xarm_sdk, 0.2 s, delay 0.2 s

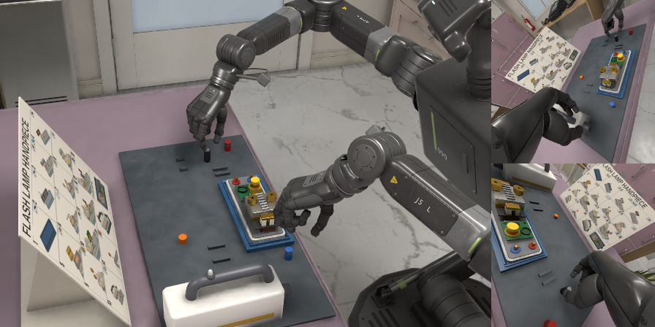R 561 -340 71, -1 0 -100, 87 50 0, 15, tips 15 25 125, 15 68 125, 6 43 72, -10 40 66, -21 40 59. L 522 107 181, 0 1 -100, -76 65 1, 25, tips 15 -27 124, 24 -67 125, 6 -67 125, -10 -40 66, -22 -39 59. Camera 922 867 950, -28 -75 -60, -94 33 3
right.set_servo_cartesian([561.3, -340.5, 70.6, -179.7, -0.2, 120.1])
right.set_gripper_position(134)
right.move_thumb(15.1, 25.4, 124.5)
right.move_index(14.9, 68.2, 125.3)
right.move_middle(6.1, 42.9, 72.3)
right.move_ring(-10.3, 40.4, 66.2)
right.move_little(-21.4, 39.9, 58.8)
left.set_servo_cartesian([522.1, 106.6, 180.5, 179.7, 0.2, -130.4])
left.set_gripper_position(222)
left.move_thumb(15.2, -26.7, 124.5)
left.move_index(23.9, -66.6, 125.5)
left.move_middle(6.2, -67.0, 125.2)
left.move_ring(-9.9, -40.1, 65.8)
left.move_little(-21.7, -39.3, 59.1)

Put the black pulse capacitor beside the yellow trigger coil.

right.set_servo_cartesian([565.5, -353.6, 64.0, -179.7, 0.0, 120.1])
right.set_gripper_position(133)
right.move_thumb(15.0, 24.7, 124.5)
right.move_index(14.7, 67.6, 125.2)
right.move_middle(6.1, 43.9, 74.3)
right.move_ring(-10.3, 40.4, 66.4)
right.move_little(-21.5, 38.8, 59.7)
left.set_servo_cartesian([522.2, 106.6, 180.4, 179.7, 0.2, -130.4])
left.set_gripper_position(221)
left.move_thumb(15.1, -26.8, 124.5)
left.move_index(23.6, -67.1, 125.5)
left.move_middle(6.3, -66.8, 125.1)
left.move_ring(-9.9, -40.3, 65.5)
left.move_little(-21.1, -39.3, 58.7)
